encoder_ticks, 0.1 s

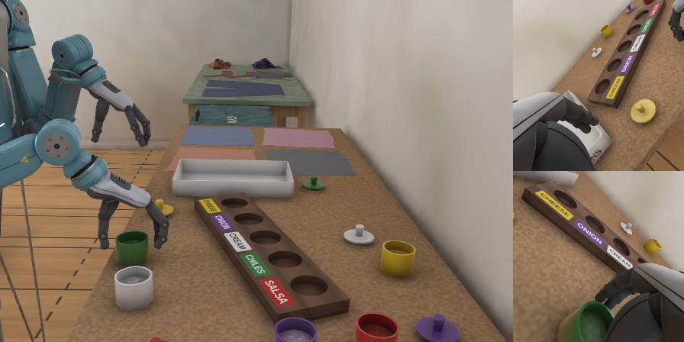R joints 29 19 -21 98 24 -75 4, 534 -177 41, 0 0 -100, 94 34 0, 79, tips 15 0 124, 21 94 125, 4 94 125. L joints 19 -2 -27 136 -13 -115 19, 395 110 148, 0 0 -100, -100 0 0, 96, tips 15 12 123, 21 -106 124, 4 -106 125. Torso joints 358. Base. Camera 866 -954 458, -13 94 -32, 99 14 3
2376,2259,1805,3159,2321,1189,2099,79,15,0,124,21,94,125,4,94,125,2262,2029,1738,3593,1899,740,2267,96,15,12,123,21,-106,124,4,-106,125,358,0,0,2048

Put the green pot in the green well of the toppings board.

2375,2259,1805,3159,2321,1190,2099,77,15,3,124,21,91,125,4,92,125,2262,2029,1738,3593,1899,740,2267,96,15,12,123,21,-106,124,4,-106,125,358,0,0,2048
